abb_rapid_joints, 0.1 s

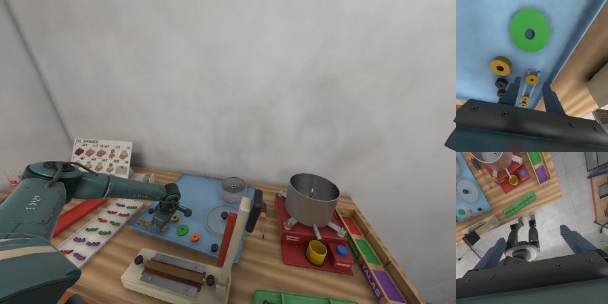R joints 157 34 -121 89 -39 105 -134, 370 -192 1387, 0 0 -100, 0 -100 0, 110. L joints 87 65 -123 89 -110 68 -48, 415 492 875, -5 36 -93, -99 -13 0, 44. Torso joints 486. Base. Head 25 25. Camera 113 39 1447, 82 38 -42, 42 -91 0
T_ROB_R: MoveAbsJ [157.1,34.4,-121.0,88.9,-38.5,105.1,-133.9], vmax, fine, tool0;
T_ROB_R: g_MoveTo 110.0;
T_ROB_L: MoveAbsJ [87.0,65.0,-122.6,89.4,-110.2,67.9,-47.9], vmax, fine, tool0;
T_ROB_L: g_MoveTo 43.7;
Set_torso [486.2];
Set_base [0.0,0.0,0.0];
Set_head [25.0,25.1];

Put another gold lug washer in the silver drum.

T_ROB_L: MoveAbsJ [85.6,64.4,-122.7,87.9,-110.5,66.2,-48.0], vmax, fine, tool0;
Set_base [0.0,0.1,0.0];
Set_head [24.8,25.1];
